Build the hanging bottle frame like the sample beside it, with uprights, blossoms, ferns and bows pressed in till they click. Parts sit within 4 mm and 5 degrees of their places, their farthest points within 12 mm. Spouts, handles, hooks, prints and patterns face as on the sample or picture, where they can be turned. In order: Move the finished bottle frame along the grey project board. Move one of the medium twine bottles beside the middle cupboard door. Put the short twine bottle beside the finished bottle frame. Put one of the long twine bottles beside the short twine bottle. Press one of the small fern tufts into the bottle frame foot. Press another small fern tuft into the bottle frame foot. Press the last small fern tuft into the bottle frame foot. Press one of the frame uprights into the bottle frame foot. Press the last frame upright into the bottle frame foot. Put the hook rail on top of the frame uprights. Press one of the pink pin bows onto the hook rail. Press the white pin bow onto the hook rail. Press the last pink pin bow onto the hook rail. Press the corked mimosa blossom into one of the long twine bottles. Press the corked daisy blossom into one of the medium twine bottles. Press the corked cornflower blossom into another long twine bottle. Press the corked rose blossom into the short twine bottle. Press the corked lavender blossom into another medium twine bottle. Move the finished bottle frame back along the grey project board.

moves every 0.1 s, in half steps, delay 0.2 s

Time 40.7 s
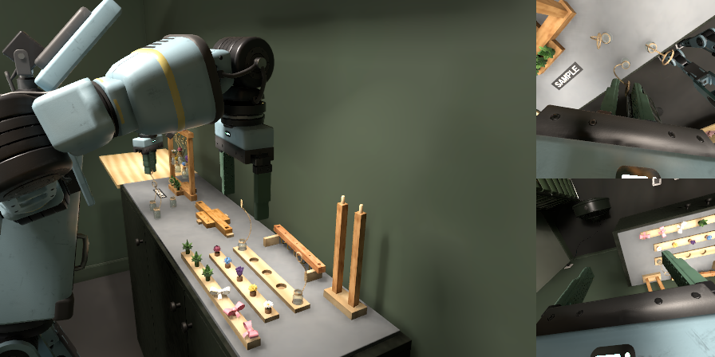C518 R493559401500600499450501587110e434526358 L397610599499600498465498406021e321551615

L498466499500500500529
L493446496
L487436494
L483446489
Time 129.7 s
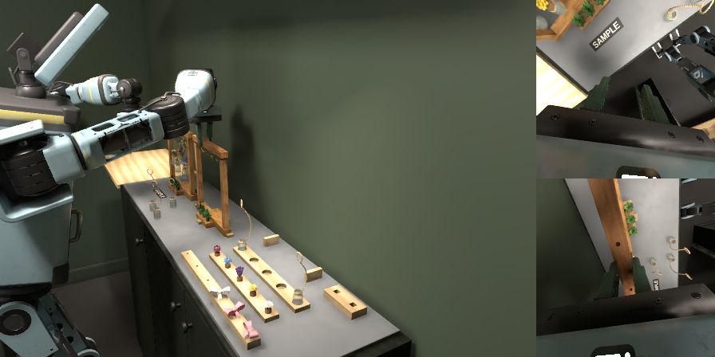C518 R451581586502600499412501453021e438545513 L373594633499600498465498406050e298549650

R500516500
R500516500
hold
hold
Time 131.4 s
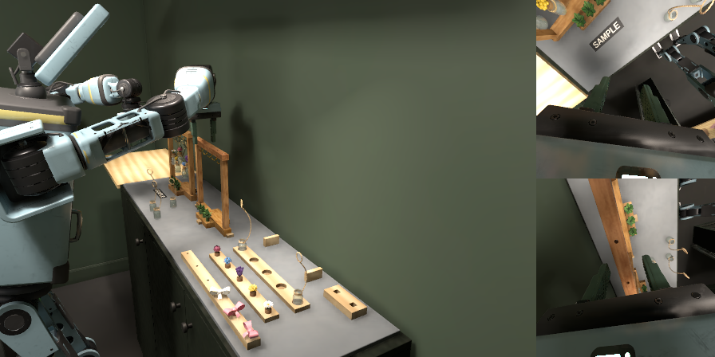C518 R450575583502600499412502452060e440540509 L373594633499600498465498406050e298549650

R497498387495496497500e548468390
R496500376495494497500e540470382
R504510370492492498500e532476380
R510522371492494498500e527494382
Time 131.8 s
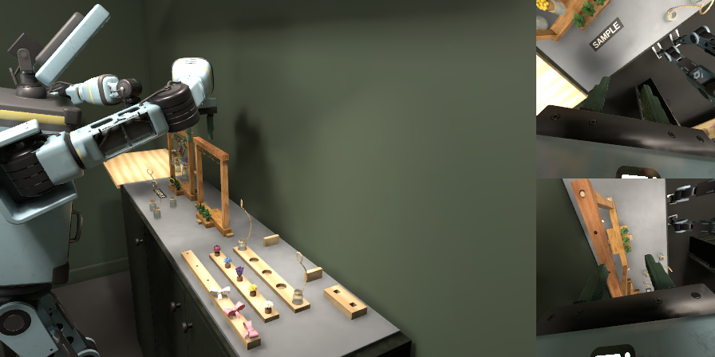C518 R449572561505600496414502450060e450533486 L373594633499600498465498406050e298549650

R521538376493494496500e525516385
R531548382493494496500e520528387
R536558386493494496500e514536395
R539558390493494496500e505538395
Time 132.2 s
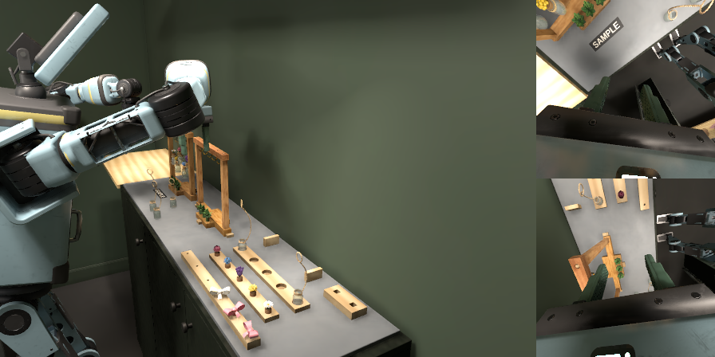C518 R452578534508599492416502445060e456535461 L373594633499600498465498406050e298549650

R540560391493494496500e498540401
R539562392493494496500e490542397
R539562392493494496500e483544403
R540560391494496495500e473540404
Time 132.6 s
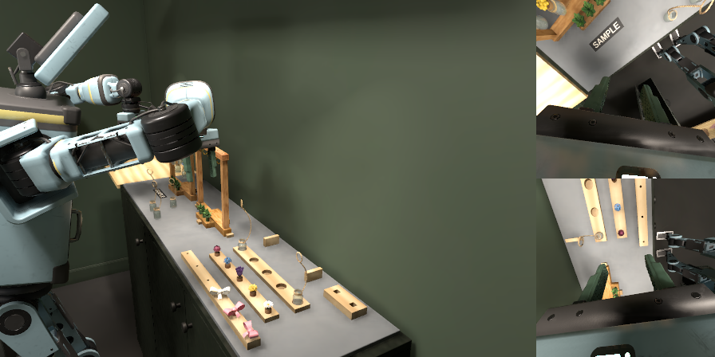C518 R460591509510599488419501441060e455544438 L373594633499600498465498406050e298549650

R539560390494496495500e465538407
R538560392494494495500
R539560392493494496500
R540562391493494496500
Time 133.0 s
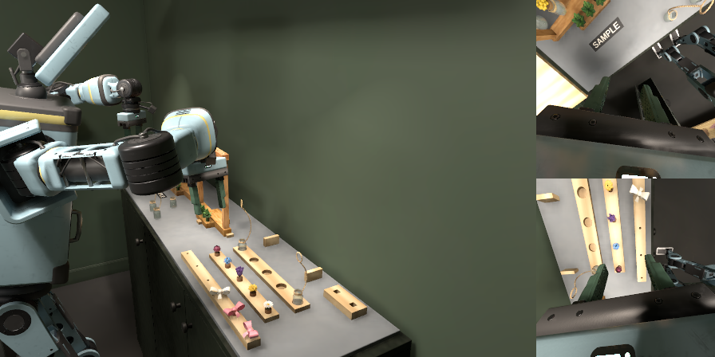C518 R468605485514598484421501438060e448553417 L373594633499600498465498406050e298549650

R539560392494494495500
R538560392494494495500
R535556397494494495500
R532550407493496496500
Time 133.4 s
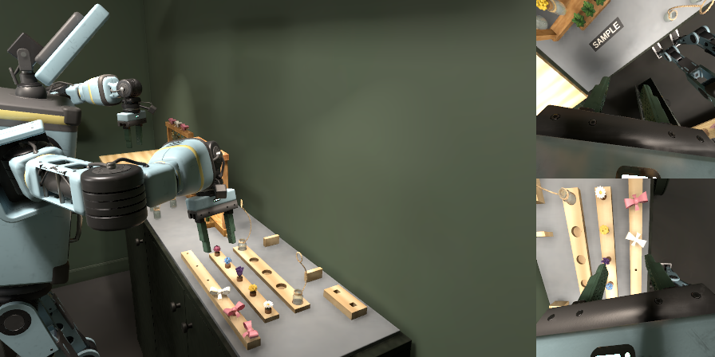C518 R476618462517597481425500434060e436561401 L373594633499600498465498406050e298549650

R526540428495496497500
R519528452
R511514474
R504504491
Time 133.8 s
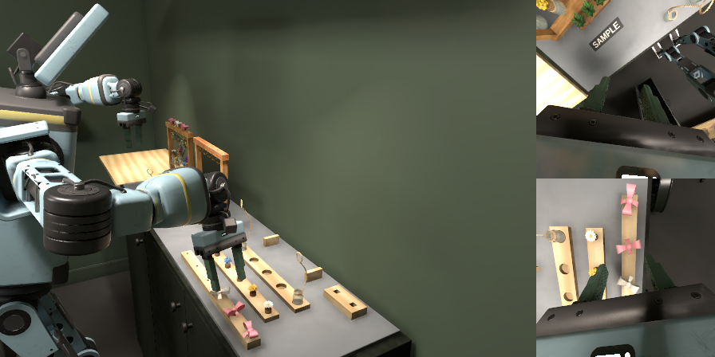C518 R482629443520595478427499432060e428564394 L373594633499600498465498406050e298549650

hold
hold
R500516500498500499500
R501530498
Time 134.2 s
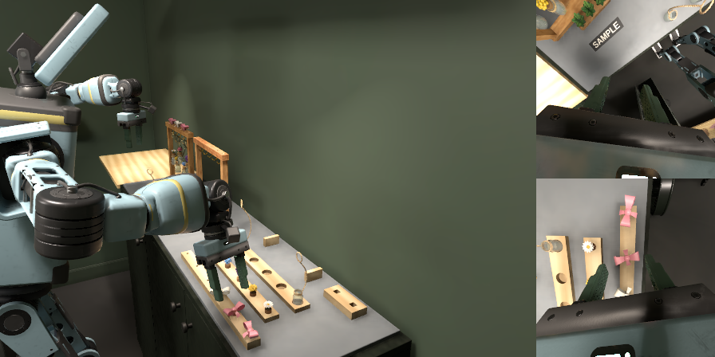C518 R483630441520595478427500432060e428564393 L373594633499600498465498406050e298549650

R502538496
R504540495501500498500
R505536494
R504528495
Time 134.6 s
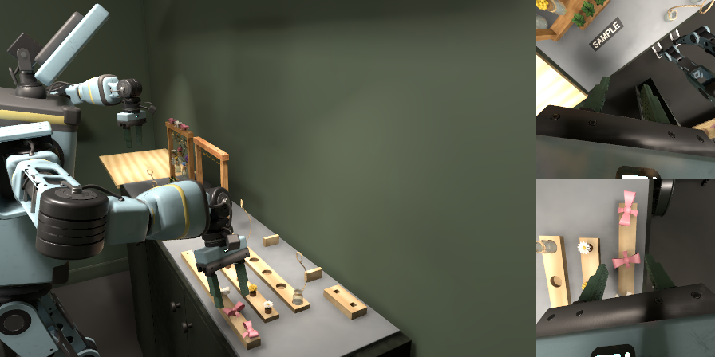C518 R483636440521595477427499432060e429565394 L373594633499600498465498406050e298549650

R504516497
hold
hold
R498500499500500500494
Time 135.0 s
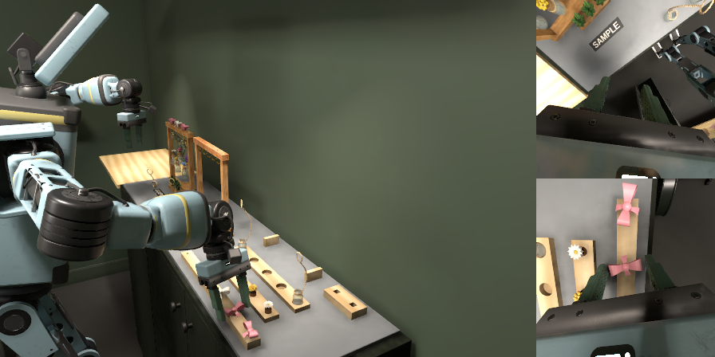C518 R484641439521595477427500432060e429565394 L373594633499600498465498406050e298549650

hold
R500500500500500500494
hold
R500500500500500500494
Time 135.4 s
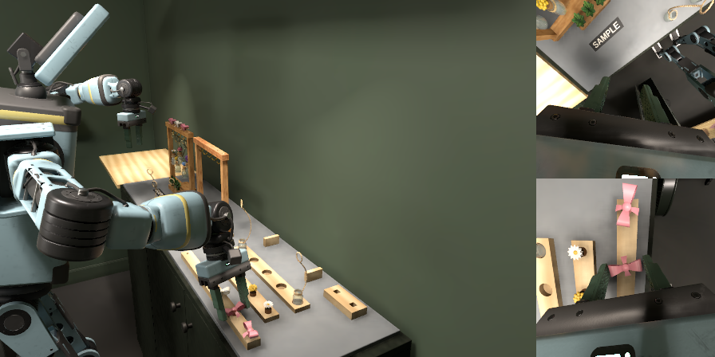C518 R484641439522595477427500432050e429565394 L373594633499600498465498406050e298549650

hold
R500500500500500500494
hold
R500500500500500500494
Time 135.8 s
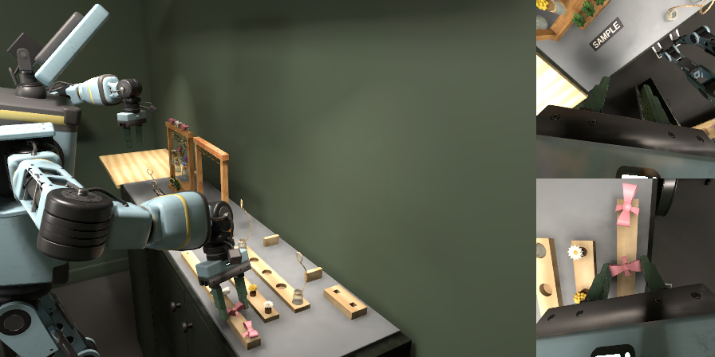C518 R484641439522595477427500432045e429565394 L373594633499600498465498406050e298549650

hold
R500500500500500500494
hold
R500500500500500500494
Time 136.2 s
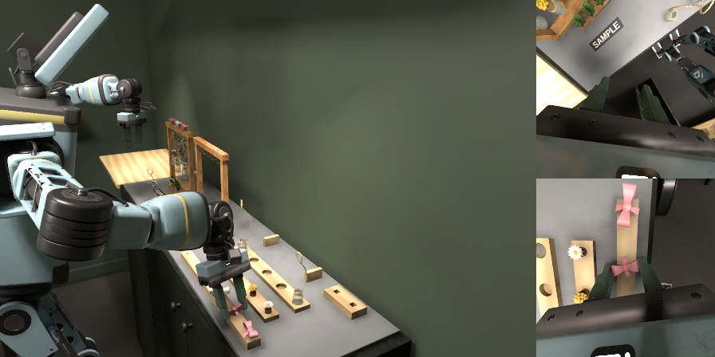C518 R484641439522595477427500432039e429565394 L373594633499600498465498406050e298549650

R500498500
R500488500
R500476500500500500494
R500464500
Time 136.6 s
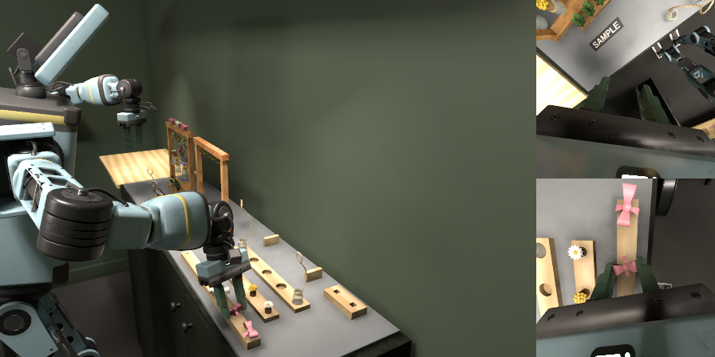C518 R484641439521595477427500432034e429565394 L373594633499600498465498406050e298549650

R498458504500498500494
R493454519500496500500
R487450540500490500504
R475448573500482500500
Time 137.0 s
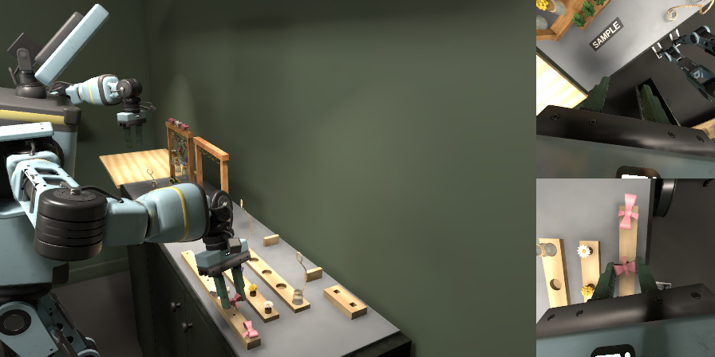C518 R484633440522595478428500431032e428564393 L373594633499600498465498406050e298549650

R465448599500476500500
R461446610500472500500e550476547
R461444615499472502500
R461444615499472502500
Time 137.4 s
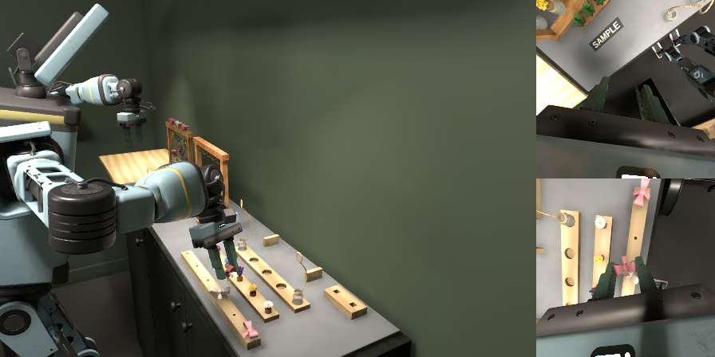C518 R478621457525595481439501421031e436561400 L373594633499600498465498406050e298549650

R460448614499472502500
R460444614502472501500e552460584
R457444615502472501500
R458446613502472501500
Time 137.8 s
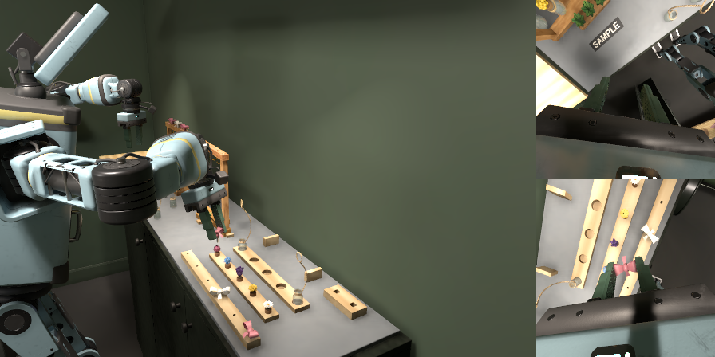C518 R470609482528595486457500410031e448554417 L373594633499600498465498406050e298549650

R460446614502470501500
R460446614502470501500
R458444613500472500500e517454606
R458444613500472500500e507452604
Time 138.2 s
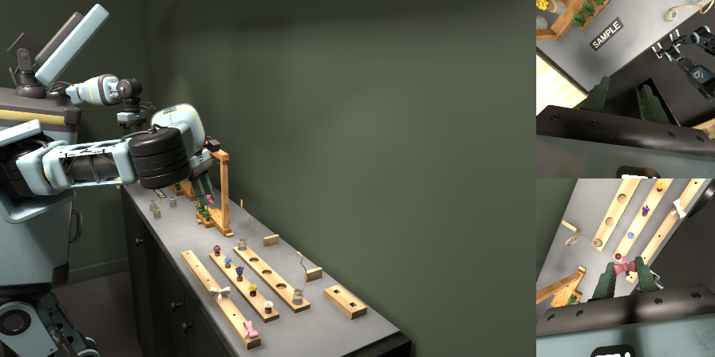C518 R461597507531595493478500402031e456545439 L373594633499600498465498406050e298549650

R458444613500472500500
R460446614502470501500
R463450616502470501500
R470454619502472501500
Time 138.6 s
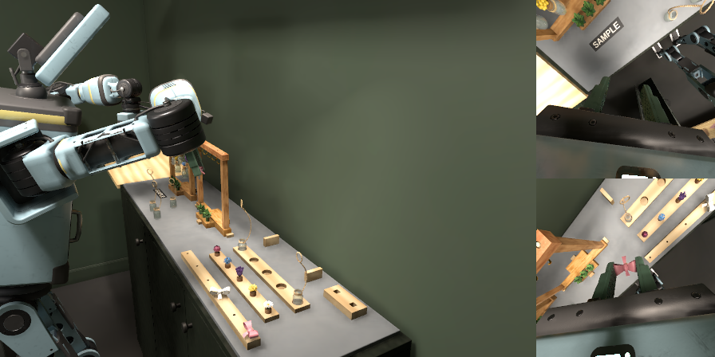C518 R452584532531595499499499400031e456536463 L373594633499600498465498406050e298549650

R478458623500472500500e469476603
R489466626500470500500e463482602
R496472630503470499500e460494600
R502478628503472499500e453502600
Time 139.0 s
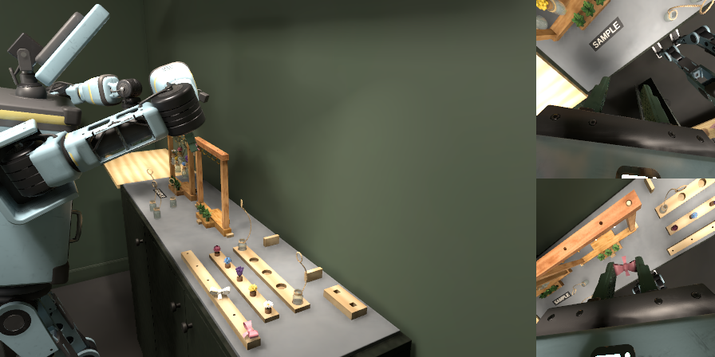C518 R447574559530595506521499402031e450532486 L373594633499600498465498406050e298549650

R503482622503474499500e446504596
R503488602501478498500e447506581
R504498578501482498500
R505514545
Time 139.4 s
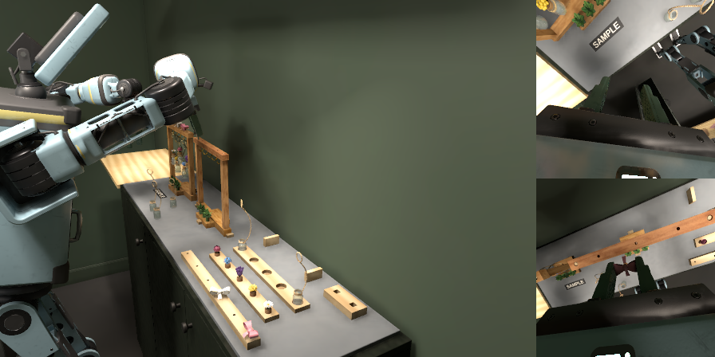C518 R447569586528595512541500409031e438532507 L373594633499600498465498406050e298549650

R505524518503496499500
R505518504
hold
hold
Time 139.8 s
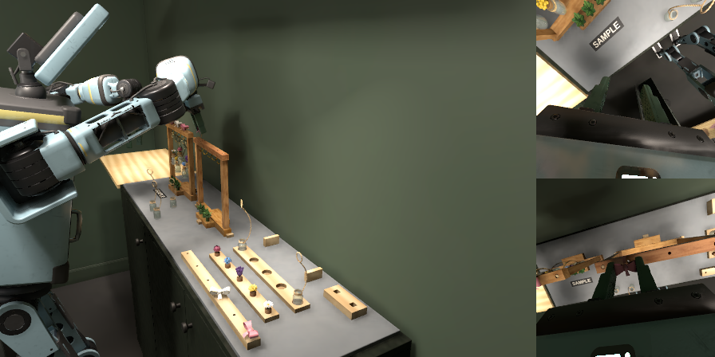C518 R448572595528595515547500412031e436535512 L373594633499600498465498406050e298549650

R500502500
hold
hold
R503500499
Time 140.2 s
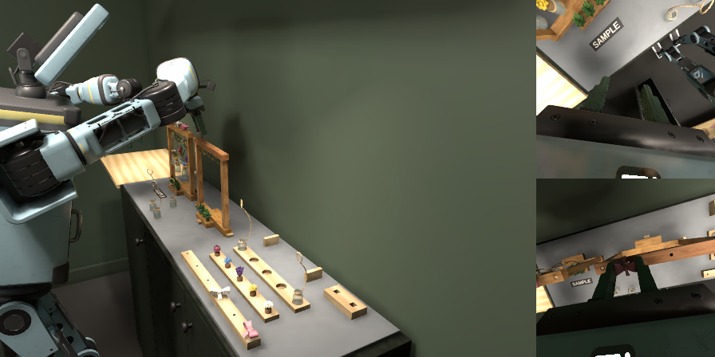C518 R448572595528595515547500412031e436535512 L373594633499600498465498406050e298549650

hold
hold
hold
R499504497
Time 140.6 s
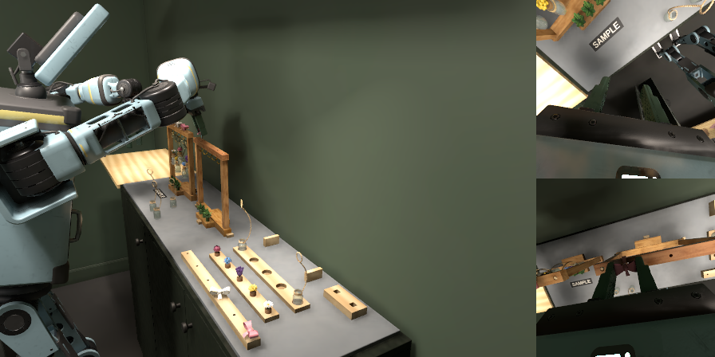C518 R448572595528595515547500412031e436535512 L373594633499600498465498406050e298549650

R500510496502500501500
R500512496
R501512498
hold
hold
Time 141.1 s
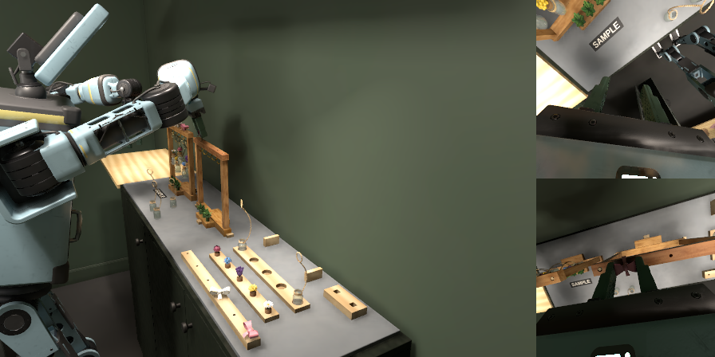C518 R448574594527595516547501412031e437536511 L373594633499600498465498406050e298549650

hold
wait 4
R499500502
hold
hold
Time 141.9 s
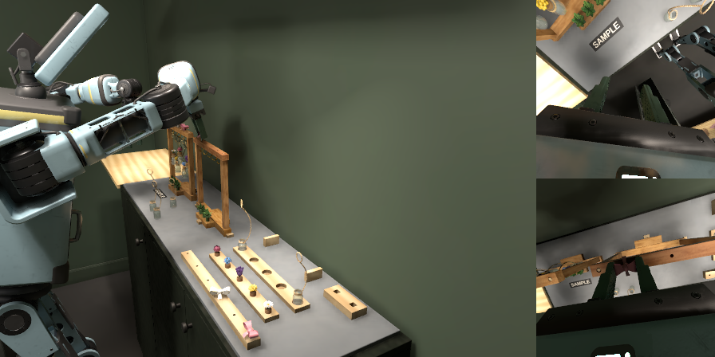C518 R448575594527595516547501412031e437537511 L373594633499600498465498406050e298549650

hold
R498506499
R498514499
R500518500
R500518500
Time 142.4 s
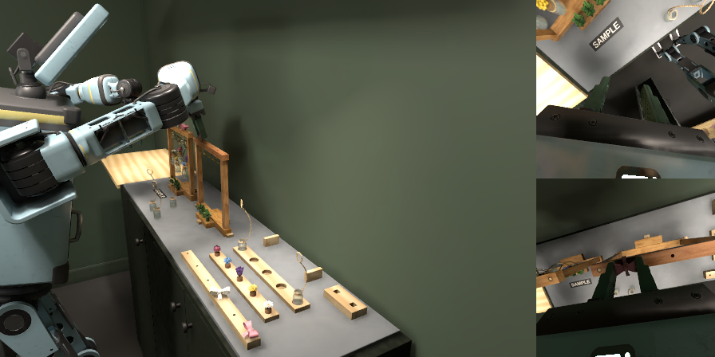C518 R448575594527595516547501412031e438537511 L373594633499600498465498406050e298549650

R500514500499500502504
R500512500501500503504
R500512500501500503504
R500512500501500503504
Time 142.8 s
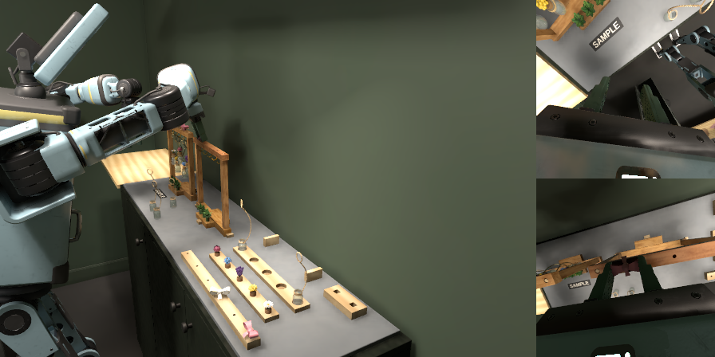C518 R448577594528595516547501412040e438538511 L373594633499600498465498406050e298549650

R500512500500500504504
R500512500500500504504
R500512500501500503504
hold
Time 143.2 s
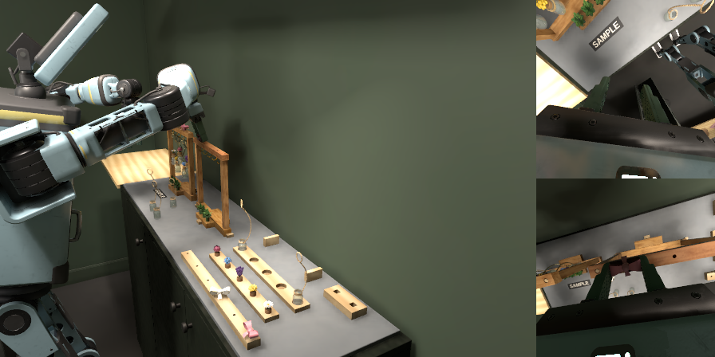C518 R448577594528595516547501412045e438538511 L373594633499600498465498406050e298549650

R500512500501500503504
hold
R500506500499500502500
R500502500499500502510
R500500500
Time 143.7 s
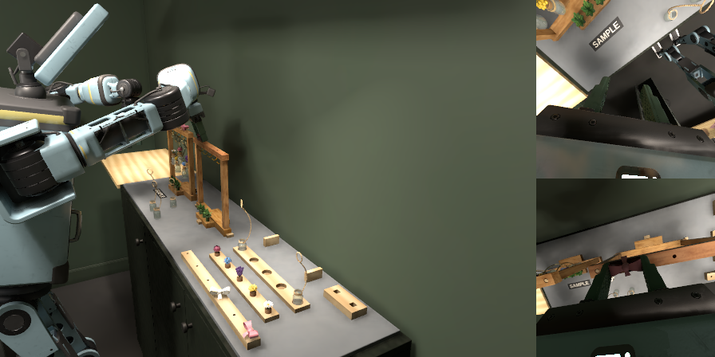C518 R448577594528595516547501412047e438538511 L373594633499600498465498406050e298549650

R500496500500500500500
R495484497
R491470491500502500504
R493458470500510500500e504468478
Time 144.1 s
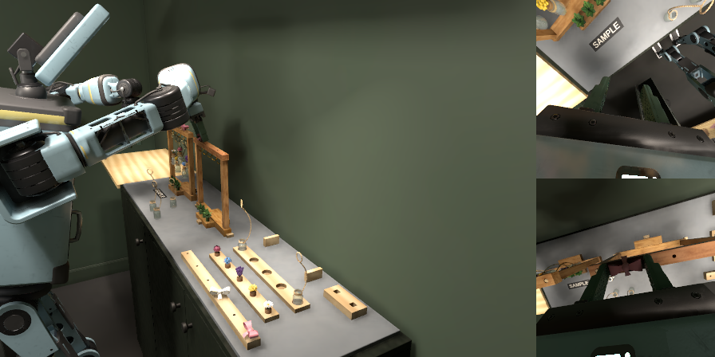C518 R447575594528595515547500412056e438537511 L373594633499600498465498406050e298549650

R501456443500520500500e517464457
R518474409500532500500e535474433
R530492384500544500500e547484414
R536512373499550502500e549496406
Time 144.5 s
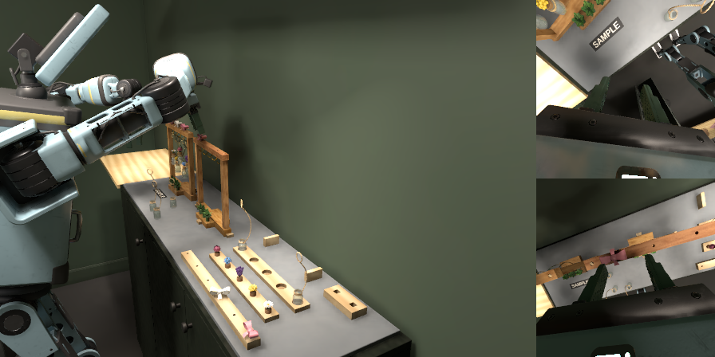C518 R448567582531594512534501406060e441531502 L373593633499600498465498406050e298549650

R534526372499552502500e544504406
R532536375497552501500e537510407
R530552379497552501500e534520412
R529560383499552502500e530526412
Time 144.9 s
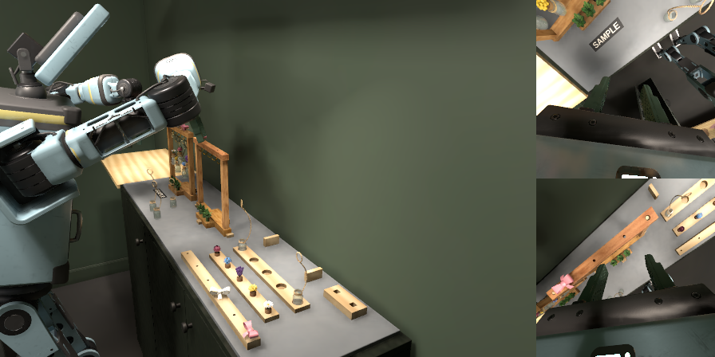C518 R454572554532595500496501400060e451531481 L373594633499600498465498406050e298549650

R529568387499552502500e524532414
R528566389499552502500e517532415
R526570388499550502500e512536412
R526572388497550501500
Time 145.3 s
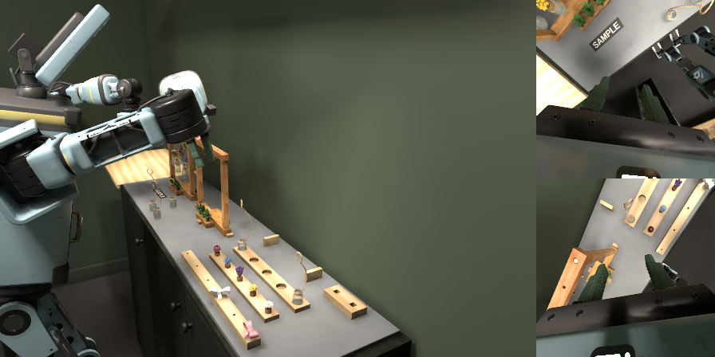C518 R460586529529595488458501409060e456537461 L373593633499600498465498406050e298549650

R525566390498550499500
R525568390500550500500
R525566390500550500500
R525568390499550502500e481536412
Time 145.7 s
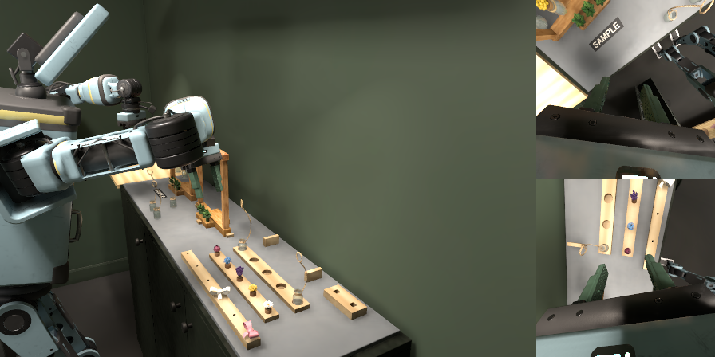C518 R465601504522595478427501431060e457546441 L373594633499600498465498406050e298549650

R524568392499550502500e473532413
R522566391500550500500
R522566393500550500500
R522562401500546500500
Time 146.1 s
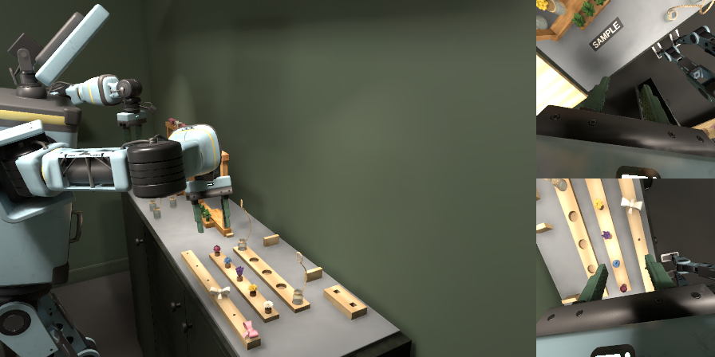C518 R470616480511595471407500464060e451555422 L373594633499600498465498406050e298549650

R520552414498540499500
R515538438498528499500
R510524461500518500500
R505512480
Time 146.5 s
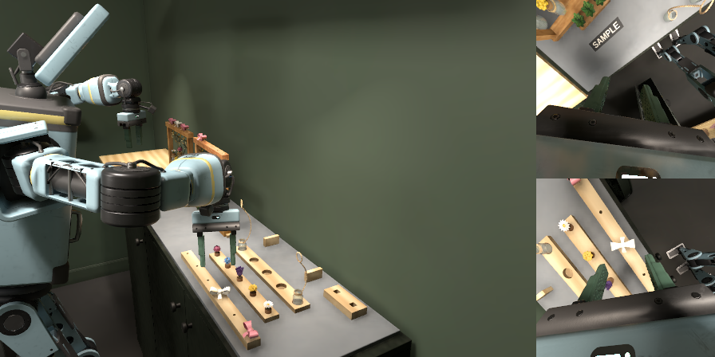C518 R473628462502595469400500493060e444561410 L373594633499600498465498406050e298549650

R501504494500502500500
hold
hold
R501514498
R502530496
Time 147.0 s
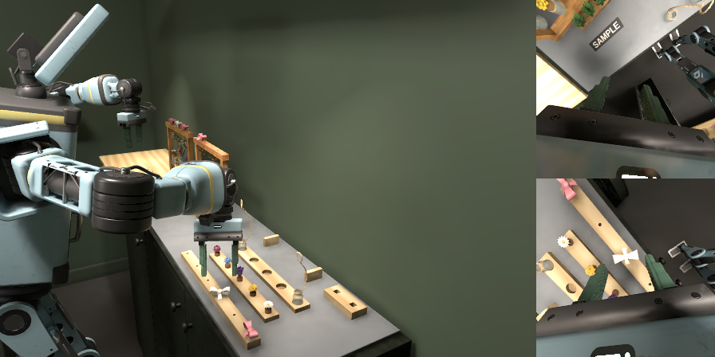C518 R474629459501595469400500497060e443561409 L373594633499600498465498406050e298549650

R502540492
R500540491
R500536491e500504500
R500530491e500500500
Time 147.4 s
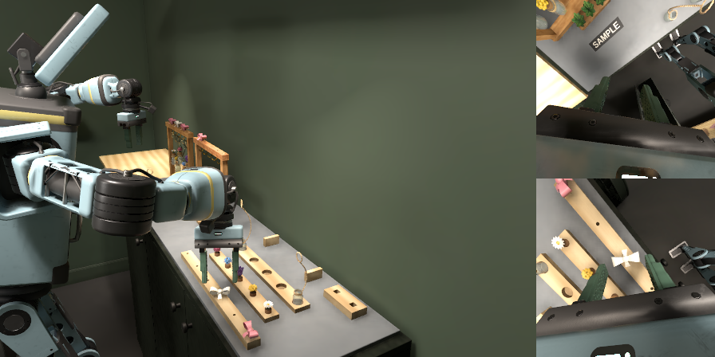C518 R474636458501595469400500497060e443564409 L373594633499600498465498406050e298549650

R500516496
hold
hold
R500500500500500500494
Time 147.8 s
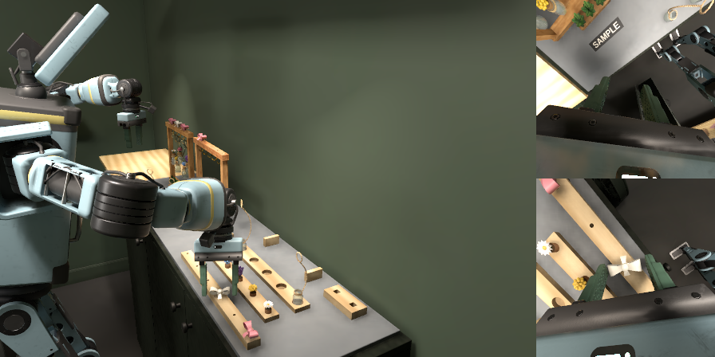C518 R474641457501595469400500497060e443564409 L373594633499600498465498406050e298549650

hold
hold
R500500500500500500494
hold
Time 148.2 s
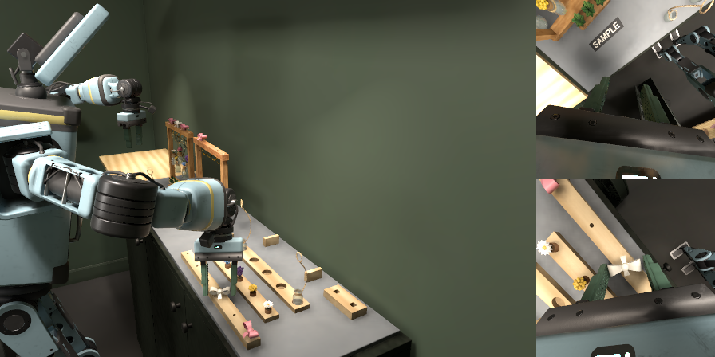C518 R474641457501595469400500497054e443564409 L373594633499600498465498406050e298549650

R500500500500500500494
hold
R500500500500500500494
hold
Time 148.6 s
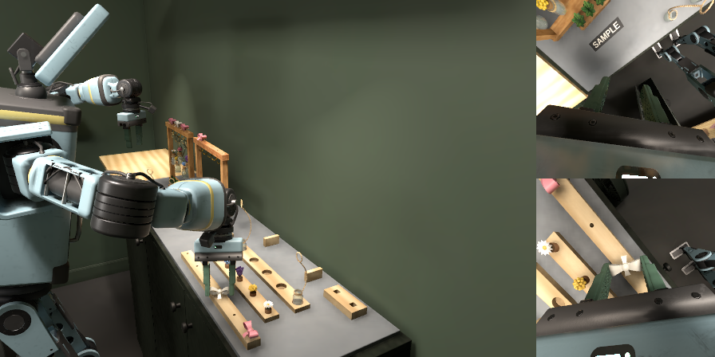C518 R474641457501595469400500497044e443564409 L373594633499600498465498406050e298549650

R500500500500500500494
hold
R500500500500500500494
hold
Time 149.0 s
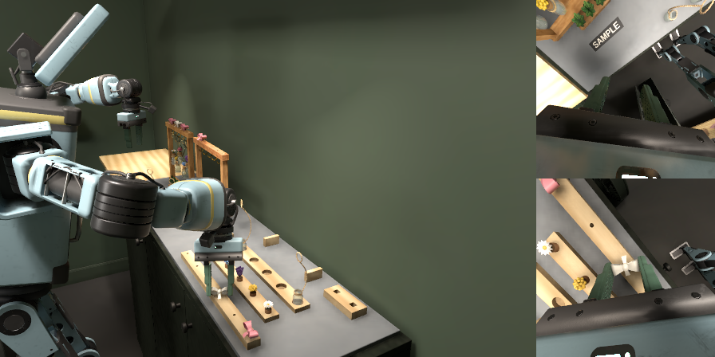C518 R474641457501595469400500497038e443564409 L373594633499600498465498406050e298549650

R500500500500500500494
hold
hold
R500500500500500500494
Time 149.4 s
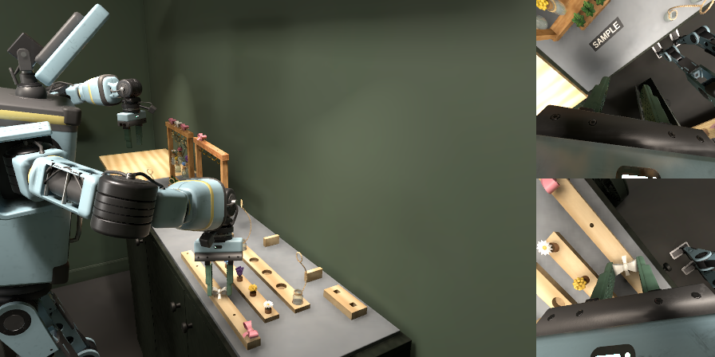C518 R474641457501595469400500497033e443564409 L373594633499600498465498406050e298549650

hold
R500500500500500500504
hold
R500500500500500500504
R500494500
R500482500
R500468500
R500460500
